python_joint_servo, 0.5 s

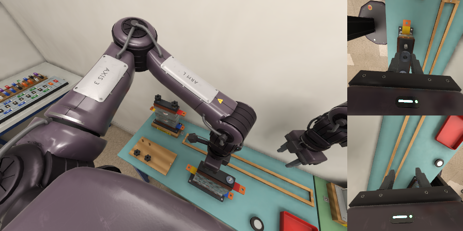R joints 112 42 -127 94 -67 15 19, 519 -261 264, 0 0 -100, -87 -50 0, 52. L joints 106 12 -110 116 -68 6 102, 348 -1 262, 0 0 -100, 100 0 0, 27. Torso joints 874. Base. Camera 124 35 780, 56 31 -77, 48 -88 0
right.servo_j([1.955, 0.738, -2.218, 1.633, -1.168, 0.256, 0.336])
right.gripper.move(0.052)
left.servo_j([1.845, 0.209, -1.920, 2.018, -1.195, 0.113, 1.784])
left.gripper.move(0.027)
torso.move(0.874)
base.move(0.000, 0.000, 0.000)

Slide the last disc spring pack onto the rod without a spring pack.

left.servo_j([1.844, 0.215, -1.921, 2.022, -1.195, 0.111, 1.783])
left.gripper.move(0.001)
